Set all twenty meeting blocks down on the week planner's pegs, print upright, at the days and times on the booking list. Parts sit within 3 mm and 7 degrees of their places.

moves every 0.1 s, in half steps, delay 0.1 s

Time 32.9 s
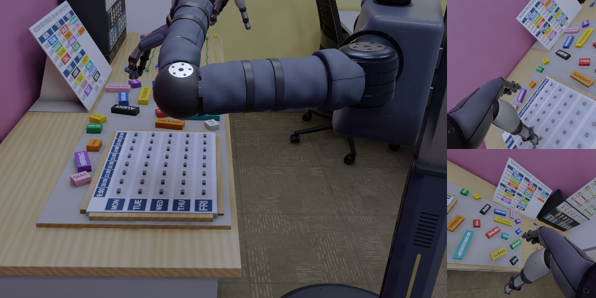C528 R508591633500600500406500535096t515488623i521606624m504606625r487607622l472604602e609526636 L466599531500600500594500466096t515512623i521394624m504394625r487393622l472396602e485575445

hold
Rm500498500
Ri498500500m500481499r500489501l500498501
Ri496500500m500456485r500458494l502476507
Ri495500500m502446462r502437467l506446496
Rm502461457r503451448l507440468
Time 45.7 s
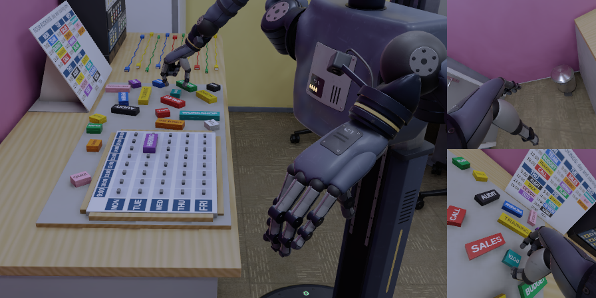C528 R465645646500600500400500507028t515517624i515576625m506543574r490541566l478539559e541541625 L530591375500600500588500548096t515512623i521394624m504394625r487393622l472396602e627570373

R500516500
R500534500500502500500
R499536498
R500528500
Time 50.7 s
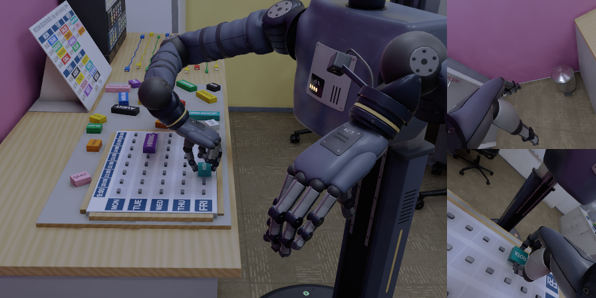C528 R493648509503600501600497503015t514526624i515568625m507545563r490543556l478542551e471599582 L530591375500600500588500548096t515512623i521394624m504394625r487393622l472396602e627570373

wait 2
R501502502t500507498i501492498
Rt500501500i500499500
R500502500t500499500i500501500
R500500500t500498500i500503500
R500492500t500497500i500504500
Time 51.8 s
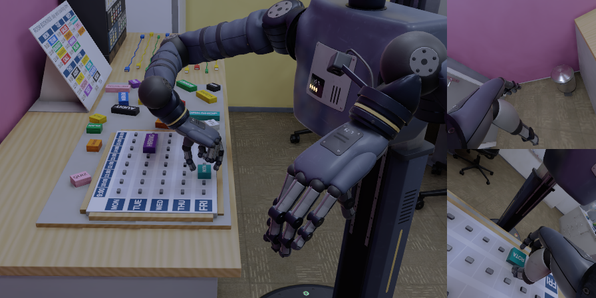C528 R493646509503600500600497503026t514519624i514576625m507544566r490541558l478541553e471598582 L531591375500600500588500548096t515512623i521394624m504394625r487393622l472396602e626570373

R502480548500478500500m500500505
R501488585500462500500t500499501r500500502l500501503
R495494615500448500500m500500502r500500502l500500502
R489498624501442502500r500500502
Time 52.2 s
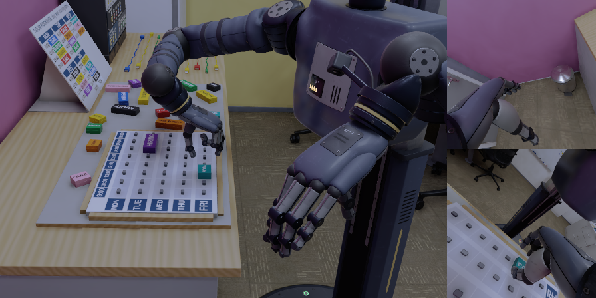C528 R494641520503600501598497520028t515517624i514577625m507543573r490540564l478539558e473594588 L530591375500600500588500548096t515512623i521394624m504394625r487393622l472396602e627570373

R480498624501440502500r500500502
R469500619500438500500l501500501
R458500616500438500500
R450500613501440502500
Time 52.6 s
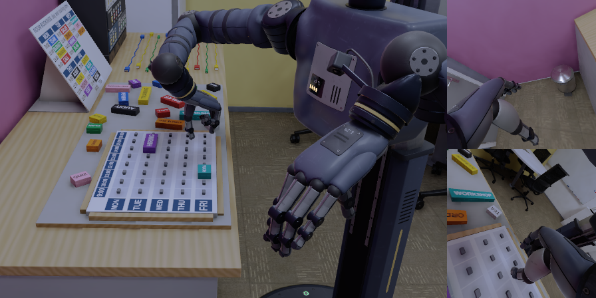C528 R489641547501600500579499561029t515517625i514577625m507543574r490540566l479539559e483586604 L531591375500600500588500548096t515512623i521394624m504394625r487393622l472396602e627570373

R439502609501440502500
R430508605501440502500
R425514599501442502500
R432518577501452502500
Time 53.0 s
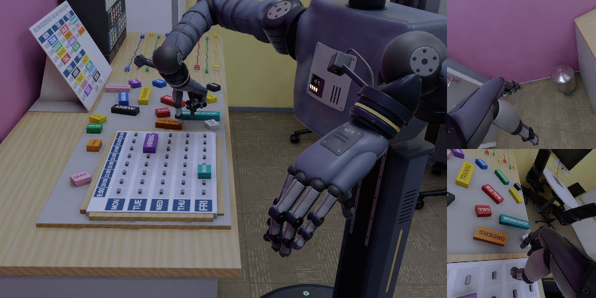C528 R477641571501600500544500590029t515517625i514577625m507543574r490540566l479539560e496575617 L531591375500600500588500548096t515512623i521394624m504394625r487393622l472396602e627570373

R447520554501466502500
R471514526501482502500
R490504507
R498500501501498502500
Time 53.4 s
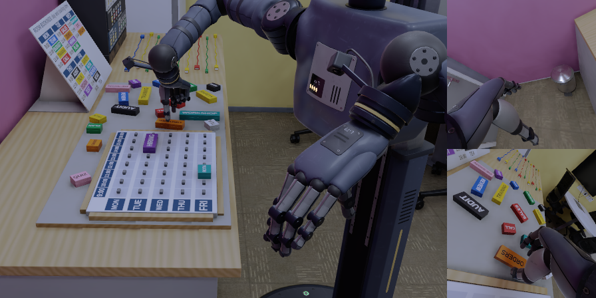C528 R466645584501600500519500598029t515517625i514577625m507543574r490540566l479539560e501570620 L530591376500600500588500548096t515512623i521394624m504394625r487393622l472396602e627570373

hold
R500504500
R500516500
R499528498
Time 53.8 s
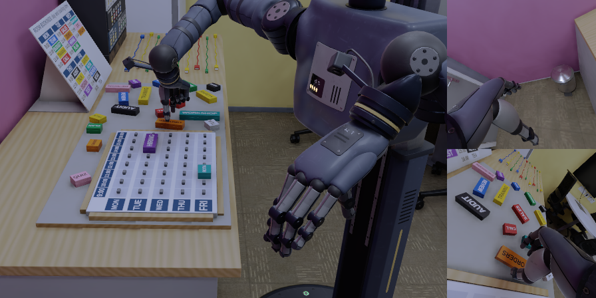C528 R466645584500600500518500598029t515517625i514577625m507543574r490540566l479539560e501570620 L531591375500600500588500548096t515512623i521394624m504394625r487393622l472396602e627570373

R499530498
R500526500
R501514502
hold
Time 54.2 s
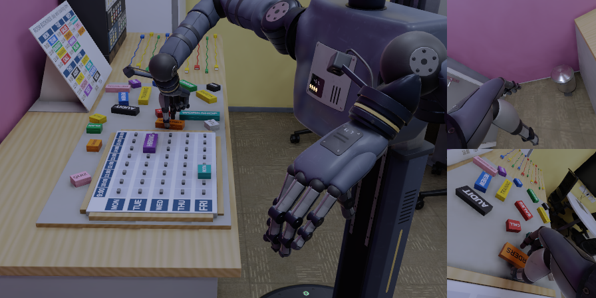C528 R466651584500600500518500598029t515517625i514577625m507543574r490540566l479539560e500572619 L530591375500600500588500548096t515512623i521394624m504394625r487393622l472396602e626570373

hold
Rt501505500i501495500
Rt501513500i501488500
Rt500503500i500496500
Rt500507499i500494499r500500499l500500499
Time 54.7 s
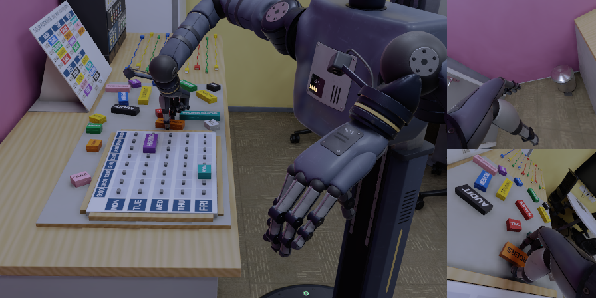C528 R466652584500600500518500598021t515522625i515572626m507543574r490540566l479539560e500572619 L530591375500600500588500548096t515512623i521394624m504394625r487393622l472396602e626570373

Rt500510497i501491497m500500497r500500497l500500497
Rt501516496i502485496
R500496500m500500497r500500497l501500497
R500476500m500500497r500500497
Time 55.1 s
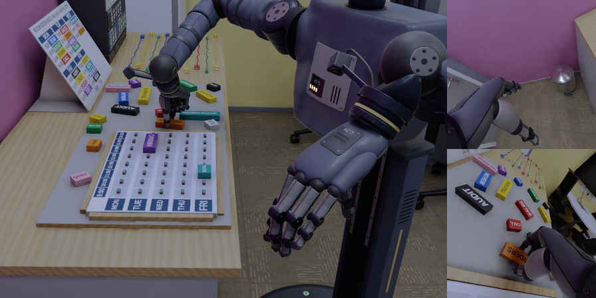C528 R466652584500600500518500598015t515526624i515568625m507543571r490540563l479539557e500572619 L530591375500600500588500548096t515512623i521394624m504394625r487393622l472396602e626570373

R501454497500502500500m500500497l501501498
R502452490500512500500m500500497r500500497l500500498
R502460481500526500500
R503474467500546500500m500500497r500501497l500500498
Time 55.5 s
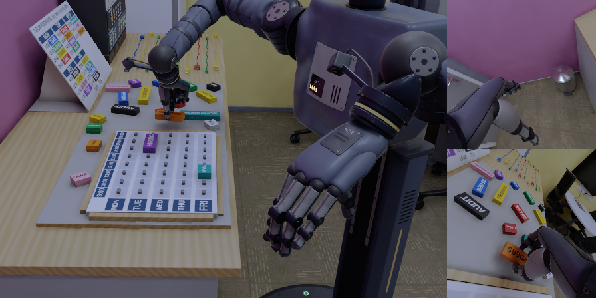C528 R466644583500600500522500598015t515526624i515568625m507543568r490540560l479540555e501570620 L531591375500600500588500548096t515512623i521394624m504394625r487393622l472396602e626570373

R504486455500564500500
R505494448500572500500
R505498448499574498500m500501498r500501499l500501499e466520477
R508500449499574498500
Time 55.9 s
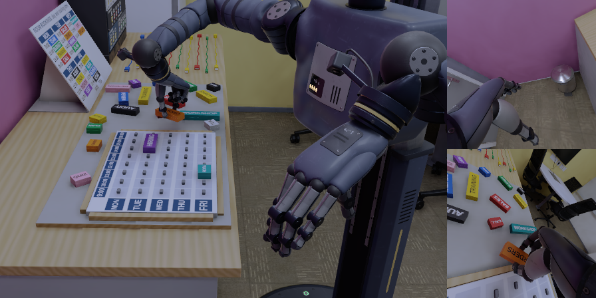C528 R467640574499600500562500579015t515526624i515568625m507543565r490541558l479540553e494576616 L530591375500600500588500548096t515512623i521394624m504394625r487393622l472396602e626570373

R507500447500572500500
R506504450500572500500m500501499r499501499l500501499
R505508453500570500500
R505510462498558501500
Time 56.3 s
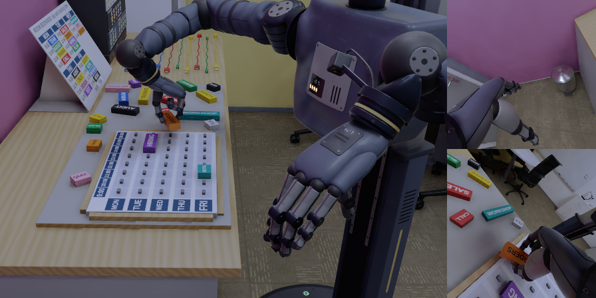C528 R468640562500600501594500534015t515526624i515568625m507545563r490542557l478541552e489578612 L530591375500600500588500548096t515512623i521394624m504394625r487393622l472396602e626570373

R503510471498540501500
R502506486498520501500
hold
hold
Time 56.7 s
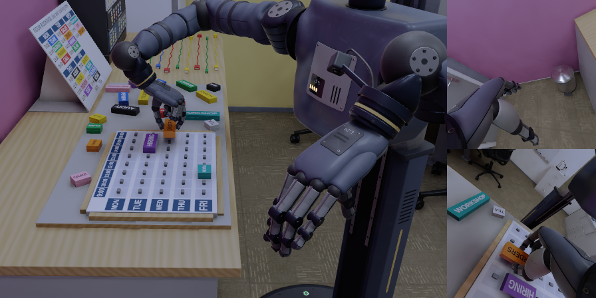C528 R468642556500600500600500503015t515526624i515568625m507545563r490542556l478542551e489579612 L531591375500600500588500548096t515512623i521394624m504394625r487393622l472396602e626570373

R501506502500502500500
R498514501
R498520501
R500524500
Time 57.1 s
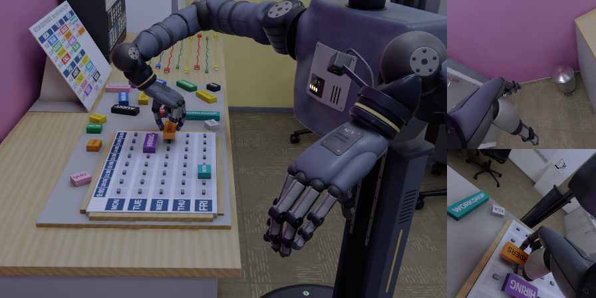C528 R468644556500600500600500501015t515526624i515568625m507545563r490542556l478542551e489579612 L531591375500600500588500548096t515512623i521394624m504394625r487393622l472396602e626570373

R500522500
R500518500
hold
hold
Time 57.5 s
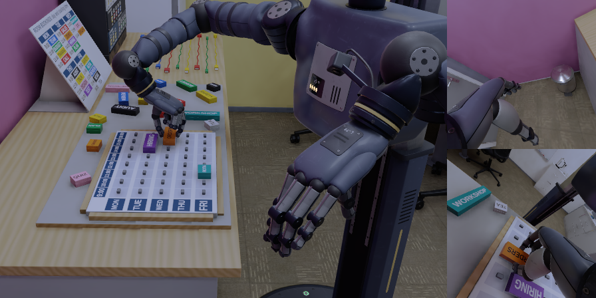C528 R468648556500600500600500502015t515526624i515568625m507545563r490542556l478542551e489581611 L530591375500600500588500548096t515512623i521394624m504394625r487393622l472396602e626570373

hold
R500502500t501510498i501490498r500501500
Rt500503499i500497499
Rt500499500i500501500r500499500
R500500500t500498500i500502500r500499500
R500492500t500497500i500503500
R500484500t500498500i500502500
